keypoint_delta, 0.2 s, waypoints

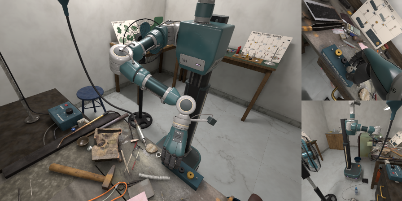R 127 522 339, 0 100 1, -34 1 -94, 29, tips 15 25 124, 21 69 126, 4 69 125, -12 69 122, -27 72 109. Base. Camera 1371, 3 58 82, 100 -5 0

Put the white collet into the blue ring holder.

R500500500498501496501501504t500501500i500497500m500499500r500498500l500498500 B500500500
